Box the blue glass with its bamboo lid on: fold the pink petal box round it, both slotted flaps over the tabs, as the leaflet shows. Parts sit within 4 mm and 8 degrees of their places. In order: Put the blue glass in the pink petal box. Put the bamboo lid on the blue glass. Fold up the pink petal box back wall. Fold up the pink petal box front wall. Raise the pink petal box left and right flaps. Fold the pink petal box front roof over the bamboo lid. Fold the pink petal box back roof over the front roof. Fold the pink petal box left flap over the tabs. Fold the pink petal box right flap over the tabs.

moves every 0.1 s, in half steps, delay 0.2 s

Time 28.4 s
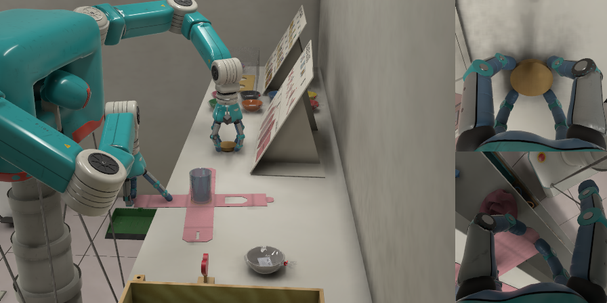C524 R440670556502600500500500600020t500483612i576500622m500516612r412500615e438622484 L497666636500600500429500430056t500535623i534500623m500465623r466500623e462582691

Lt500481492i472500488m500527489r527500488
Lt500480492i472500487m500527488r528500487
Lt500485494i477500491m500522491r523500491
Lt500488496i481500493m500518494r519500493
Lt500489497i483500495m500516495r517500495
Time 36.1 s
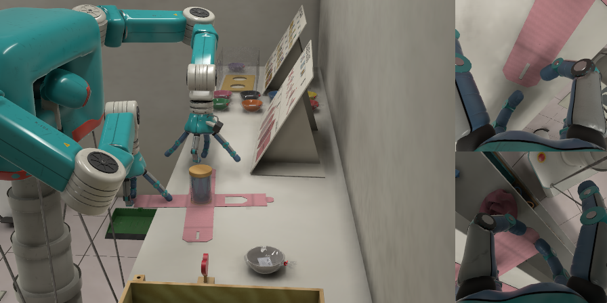C524 R440670556502600500500500600020t500483612i575500622m500516612r412500615e437621484 L480660595496599487474487404034t500524611i597500608m500476611r408500613e476588671

L486530488494500502500
L490526490496500501500
L492520493e503508495
L498516497e503506495
hold
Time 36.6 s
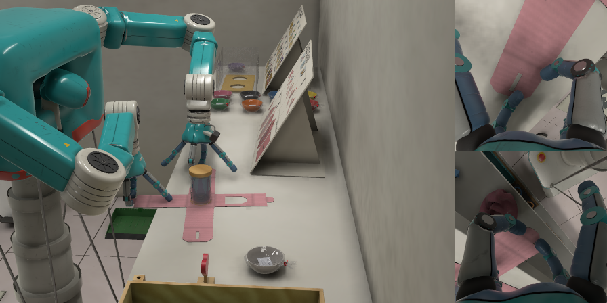C524 R440670556502600500500500600020t500483612i575500622m500516612r412500615e437621484 L478667592495598483474483405034t500524611i597500608m500476611r408500612e476593670

L498500501
hold
hold
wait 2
R498490501500500500500t500512491m500480484r506500504
R501476502500500497500t500510494m500484488
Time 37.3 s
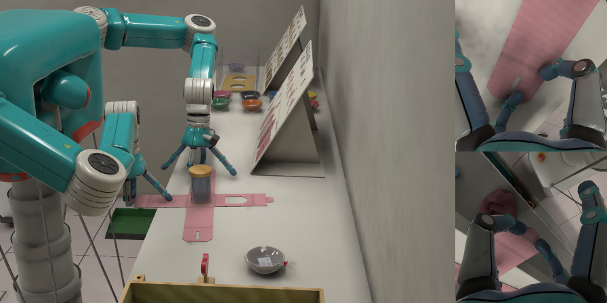C524 R440670556502600500500500600020t500483612i575500622m500516612r411500615e438622484 L478669592495598483474483405034t500524611i597500608m500476611r408500612e476594669

R506460501501500494500t500508495m500486490r506500504e518466501
R510448500500500490500t500506496m500488492e527446499
R513444500499500488500t500505497m500490493e526446500
R516446500500500490500m500491494e523446500
R520448500500500490500t500504497m500492494r499500499e523440500
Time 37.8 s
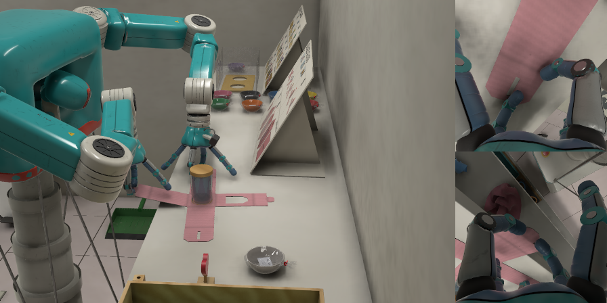C524 R442661556508600500500500600020t500483612i575500622m500516612r418500619e441615484 L478669592495598483474483405034t500524611i597500608m500476611r408500612e476594669

R527450499500500490500t500504498i501500500m500492495e517448499
R531452501501500492500i502500499m500493495
R534456501501500494500i503500499r501500500
R538460500t500503498i503500498m500494496
R542462498i503500498
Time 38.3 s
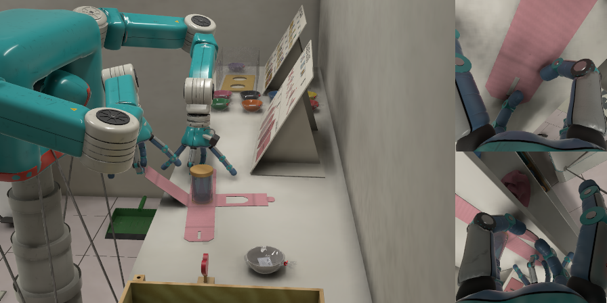C524 R449648556516599500500500600020t500482612i576500621m500516611r418500619e446602484 L478669592495598483474483405034t500524611i597500608m500476611r408500612e476593669

R544466498i503500499
R546472500i503500499
R547478501500500497500r499500499
R543482499i501500499m500495497
R524490499
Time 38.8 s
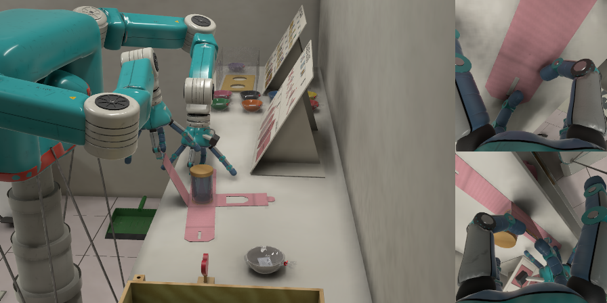C524 R461640556517599500500500600020t500482612i581500619m500516611r419500619e448595484 L478669592495598483474483405034t500524611i597500608m500476611r408500612e476594669

R507496499t500504498i501500499r499500500
hold
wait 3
R499500498
hold
hold
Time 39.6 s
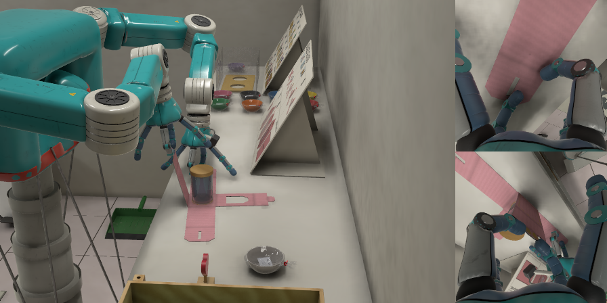C524 R466638556518598500500500600020t500482612i582500618m500516611r418500619e448593484 L478669592495598483474483405034t500524611i597500608m500476611r408500612e476594669

hold
Rt500507496i502500499m500491495r498500499 L500500500
R500500500500500503500t500512492i501500500m500484490r499500499
R503500500500500513500t500515489i498500501m500480485r502500501
R507498499500500526500i495500503r503500502
R510498500499498531500i494500503r505500502
R512498499499498531500r504500502
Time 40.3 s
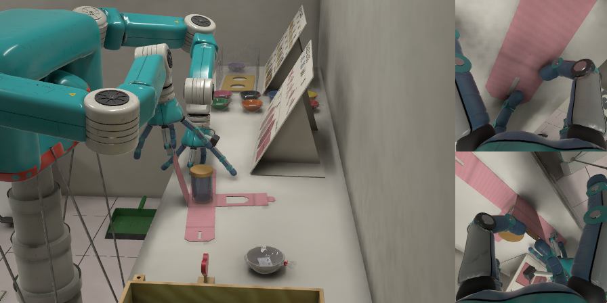C524 R466638556511599500500500600020t500483612i582500619m500516611r418500619e448593484 L478669592495599483474483405034t500524611i597500608m500476611r408500612e476594669

R510500500499500531500i497500502
R510500500501500530500i498500501r503500501e505492519
R514500499501498527500e505482516
R519502498500498523500e505484519
R522504498500500513500e505498522
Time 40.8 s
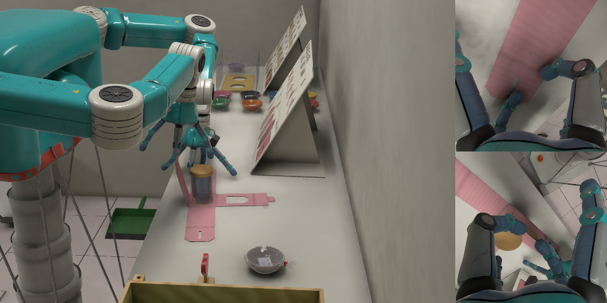C524 R469638556483599500500500600020t500483612i576500622m500516611r424500621e449593489 L478669592495599483474483405033t500524611i597500608m500477611r408500612e476594669

R523506500500500503500e501502514
R523506500501500494500 Lm500499501
R523506500500500487500
R520510500500498480500m500480486
R517512502500500477500t500505499m500492497
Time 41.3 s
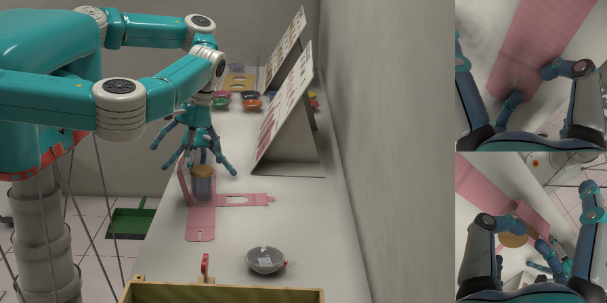C524 R475640556478597500500500600003t500491607i576500622m500507605r425500622e450591493 L478669592495599483474483405033t500524611i597500608m500477611r408500612e476594669

R514512502500500474500t500496507i521500487m500506509r479500487
R507508499501500482500t500498506m500503507 Lm500498502
Rt500500504m500501505
Rt500503501m500498502
Rt500504501m500496501 L498498501
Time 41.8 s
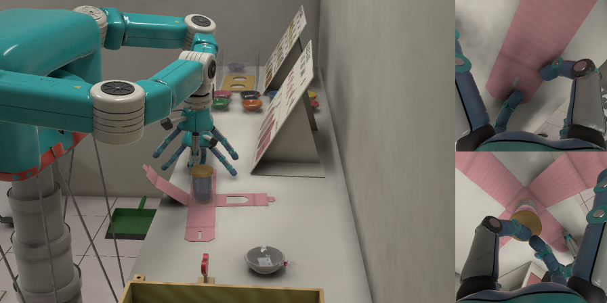C524 R479643556495600500499500600002t500491610i593500612m500506610r408500612e450591491 L478669592495599483474483405034t500524611i597500608m500477611r408500612e476594669

Rt500505500
Rt500505496i498500501m500492494r501500501
Rt500511490i495500504m500483485r505500504
Rt500514487i495500504m500479479
Rt500513488i495500504r505500504
R483488501499500496500t500507491i498500502m500486485r502500501
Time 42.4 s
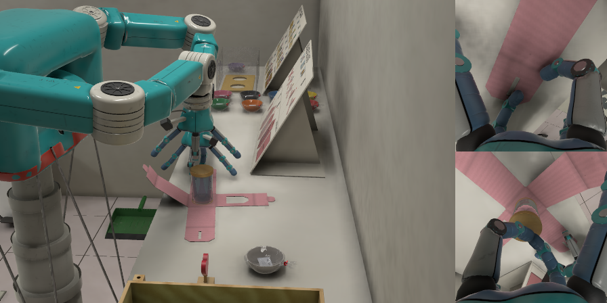C524 R479643556495600500499500600000t500495611i594500610m500504611r406500610e450591490 L478669592495599483474483405034t500524611i597500608m500477611r408500612e476593669

R462478500500500490500t500494497i502500498m500502495r498500498 Lm500498501
R444474501500500487500t500482501i505500496m500519500r494500496
R434480501500500484500t500479504i506500495m500523503
R430492502499500483500t500485503m500519504r496500497
R429506500501500482500t500494500
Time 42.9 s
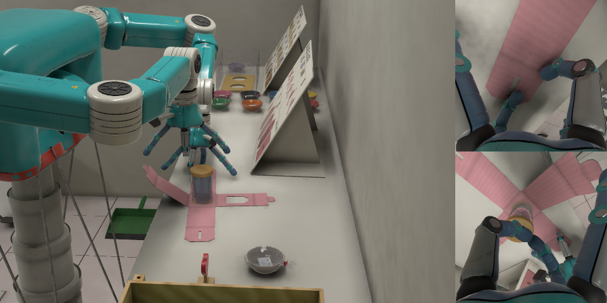C524 R472640555501600500499500600004t500489608i592500612m500507608r408500611e449590487 L478669592495599483474483405033t500524611i597500608m500477611r408500612e476593669

R429514500501500482500m500503500 Lm500497501
R430518502501500482500
R436516502499500483500t500501500
R444514501499500486500
R463508501500500490500m500499500
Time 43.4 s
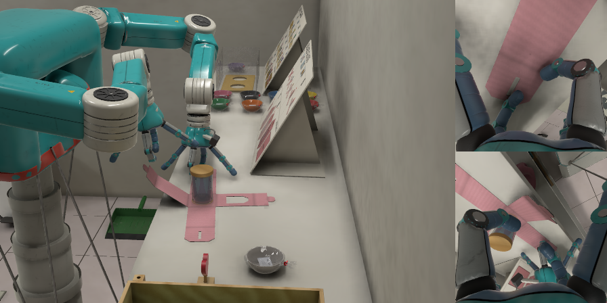C524 R454642555519598501499499600037t500475611i596500608m500525611r403500608e448592483 L478669592495599483474483405034t500524611i597500608m500476611r408500612e476593669

R483502501t500501500
L500498500
hold
hold
hold
R507510502499500488500
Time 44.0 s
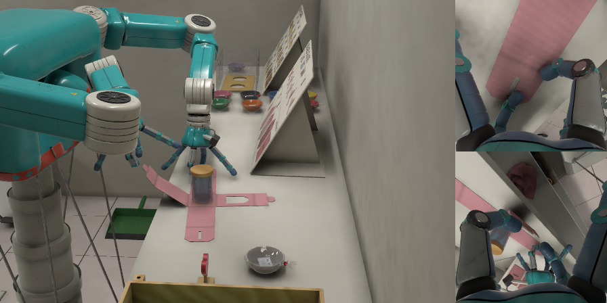C524 R446644555526596501499499600034t500476611i596500608m500524611r404500608e448593484 L478669592495599483474483405034t500524611i597500608m500476611r408500612e476593669

R512520503499500476500
R512522503500500477500 Lm500499501
R510518503499500486500
R508514501499498493500
R508512501
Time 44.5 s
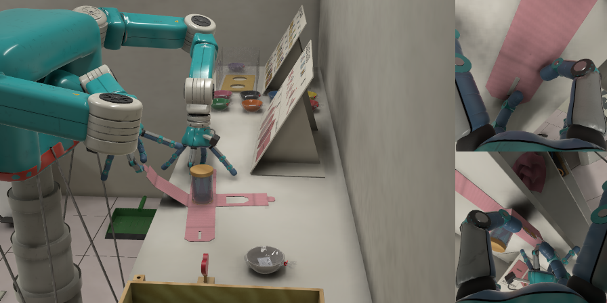C524 R449648556539592500499500600034t500476611i596500608m500524611r404500608e448595486 L478669592495599483474483405034t500524611i597500608m500476611r408500612e476593669

hold
R502500499 Lm500499501
R500498500
hold
Rt500503500m500496500
Rt500504500m500495500 Lm500500501
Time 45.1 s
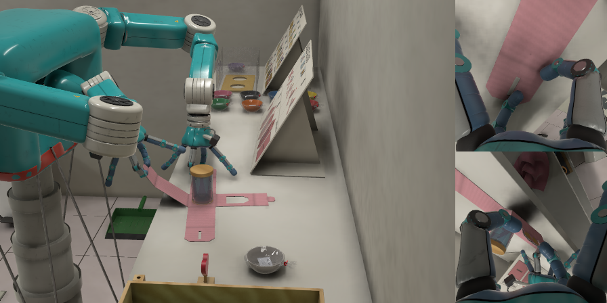C524 R451650556541591500498500600034t500476611i596500608m500524611r404500608e448596486 L478669592495599483474483405034t500524611i597500608m500476611r408500612e476593669

Rt500504500m500495500
Rt500503500m500495500
Rt500503500m500495500
Rt500499500m500495500
Rt500501499i499500501m500496498
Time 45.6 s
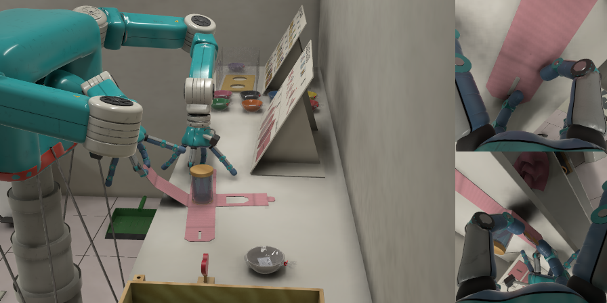C524 R451651556541591500498500600024t500481611i596500608m500518611r404500608e448596486 L478669592495599483474483405034t500524611i597500608m500476611r408500612e476593669

Rt500507495i496500504m500489492r503500502
Rt500513491i495500504m500483486r505500504
Rt500513491i495500504m500482486r505500504 Lm500499500
Rt500513492i495500504m500481486r505500504
Ri495500504r505500504
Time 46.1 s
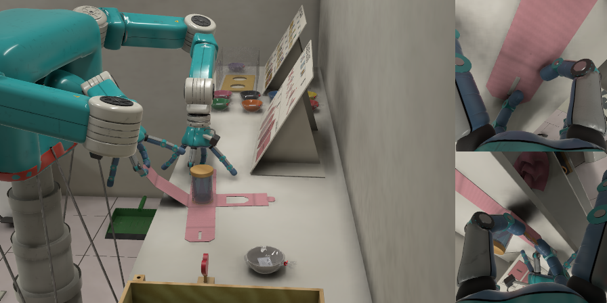C524 R451651556541591500498500600021t500481610i592500612m500516610r407500611e448596486 L478669592495599483474483405034t500524611i597500608m500476611r408500612e476593669

Ri494500504r506500504
Ri494500504r506500504
Ri495500503r506500504
R500496500t500513491i495500503r506500503
R513488500501502502500i495500503r506500503
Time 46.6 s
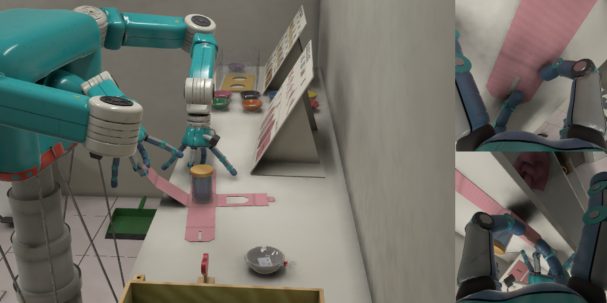C524 R451651556541591500498500600021t500482610i584500618m500516611r416500618e448596486 L478669592495598483474483405034t500524611i597500608m500476611r408500612e476593669

R526478500501502504500
R531476501i497500501r505500502
R533478500500500503500
R536482500501500504500
R538486500499500506500i497500501
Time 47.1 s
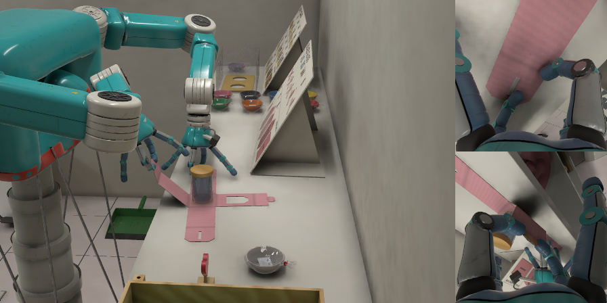C524 R456647556539592500499500600021t500482610i579500621m500516611r423500621e448593485 L478669592495598483474483405034t500524611i597500608m500476611r408500612e476593669

R538488500 Lm500500501
R537490499500500503500
R537496499501500504500
R540500499501502504500
R540504499501502504500
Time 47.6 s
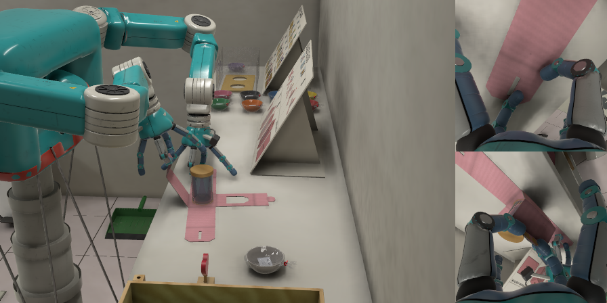C524 R466644556535594500499500600021t500482610i576500621m500516611r425500621e448590483 L478669592495599483474483405034t500524611i597500608m500476611r408500612e476593669

R537506499499500506500
R532510498499500506500
R530512499
R524514499500500503500 Lm500499500
R520512500499500506500
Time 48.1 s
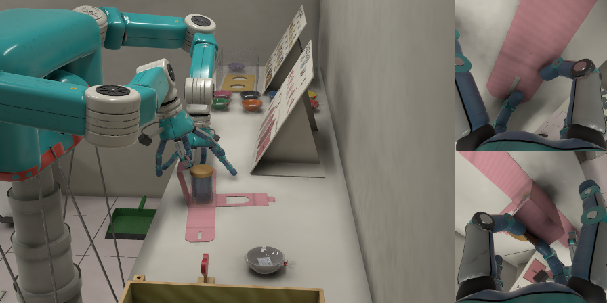C524 R476646556530595500499500600021t500482610i576500622m500516611r425500621e448590484 L478669592495599483474483405033t500524611i597500608m500477611r408500612e476593669

R512508499500500513500
R506500498500500520500
R499492498499502528500
R493486501499500531500
R491488502499500521500
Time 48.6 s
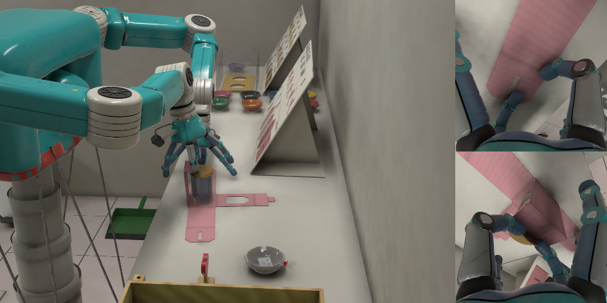C524 R480648555518598500499500600021t500482610i576500622m500516611r425500621e449592486 L478669592495598483474483405034t500524611i597500608m500477611r408500612e476593669

hold
hold
R500498500500500500500
Lm500499501
hold
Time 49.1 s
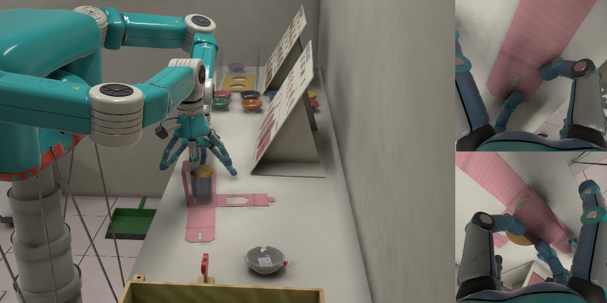C524 R479647556505600500500500600021t500482610i576500622m500516611r425500621e449591488 L478669592495598483474483405034t500524611i597500608m500476611r408500612e476594669

R497498500t500510494m500485490
R494496499t500504498m500494497
R493492501t500499500m500501500
R490490500t500498500m500502500
R490488500t500496500m500503500 L497496500
R488478501t500496500m500504500 L499490498502500499500
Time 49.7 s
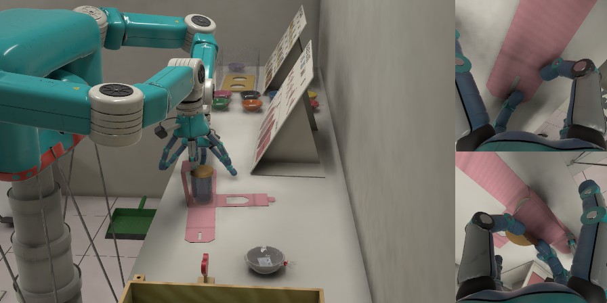C524 R478646555505600500500500600022t500481611i576500622m500517611r425500621e449591488 L478669592495598483474483405034t500524611i597500608m500476611r408500612e476593669

R486466501i510500495m500506500r491500495 L502480496506498498500
R482454496i512500494r488500494 L510454490513494497500
R480448488i514500492r485500491 L518430481521492494500
R492464458501500502500i511500492m500501500e493474462 L538430465521490494500m500500499
R509488424501500504500i508500494r492500494e483490437 L559444449518488496500
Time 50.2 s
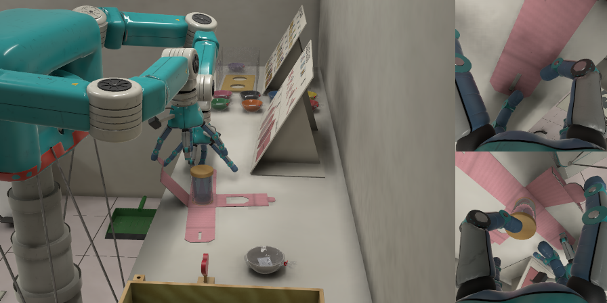C524 R475639555505600500500500600032t500477611i583500618m500523611r418500618e449588487 L479664591497599488476488404034t500524611i597500608m500476612r408500612e478591666

R520504400499500506500i503500497r494500495 L578466434509486498500
R523514393499500506500i503500497 L590486424503486498500
R522532399504500505500i503500497r497500498 L593496421502486499500
R521556410508500504500 L592498420500486500500
R515576432511500501500 L589506425499488498500
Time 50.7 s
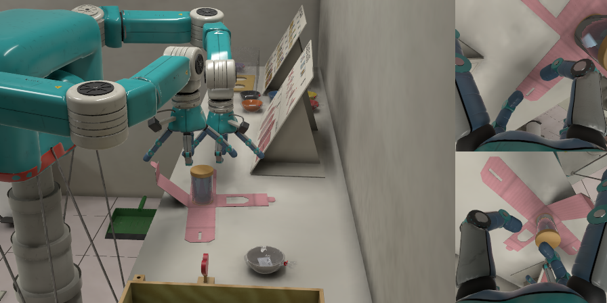C524 R478637535502600500500500600034t500476611i593500611m500524611r405500610e444586470 L497653577500600500487500401034t500524611i597500608m500476611r408500612e484585646

R510584454514500499500 L580518434499488498500
R505576471514500499500 L562528449499490498500
R503562478510500500500 L543534464498492497500
R501536489506500501500 L524526481
R500512497 L509510495
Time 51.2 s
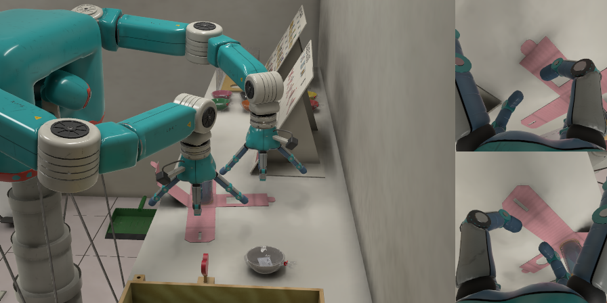C524 R482658518500599512500488599034t500476611i596500609m500524611r404500608e434600457 L520658558499600500499500400034t500524611i597500608m500476611r408500612e481591615

R498498501
L498498501
hold
hold
hold
